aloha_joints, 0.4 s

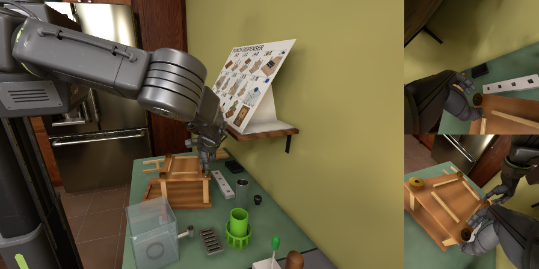R joints 76 29 -113 86 100 -32 -37, 483 -50 171, -1 -9 -100, 12 99 -9, 38, tips 13 14 104, 19 65 106, 6 64 105, -8 34 56, -18 33 50. L joints 69 26 -104 92 36 -77 111, 525 103 172, -7 -3 -100, -88 -48 8, 38, tips 13 -14 105, 20 -64 105, 5 -65 105, -8 -34 55, -18 -33 50. Torso joints 927. Base. Camera 297 -662 549, 26 90 -36, 96 -29 -2
[1.198, 0.455, -1.816, 1.600, 0.628, -1.350, 1.929, 0.47, 0.013, -0.014, 0.105, 0.020, -0.064, 0.105, 0.005, -0.065, 0.105, -0.008, -0.034, 0.055, -0.018, -0.033, 0.050, 1.329, 0.513, -1.973, 1.496, 1.741, -0.550, -0.639, 0.47, 0.013, 0.014, 0.104, 0.019, 0.065, 0.106, 0.006, 0.064, 0.105, -0.008, 0.034, 0.056, -0.018, 0.033, 0.050, 0.927, 0.000, 0.000, 0.000]

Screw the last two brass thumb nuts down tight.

[1.199, 0.434, -1.855, 1.556, 0.633, -1.300, 1.950, 0.36, 0.013, -0.021, 0.105, 0.020, -0.057, 0.105, 0.005, -0.058, 0.105, -0.008, -0.034, 0.055, -0.018, -0.033, 0.049, 1.298, 0.497, -1.972, 1.460, 1.745, -0.537, -0.664, 0.35, 0.013, 0.021, 0.104, 0.019, 0.057, 0.105, 0.006, 0.057, 0.105, -0.008, 0.034, 0.056, -0.018, 0.033, 0.050, 0.926, 0.000, 0.000, 0.000]
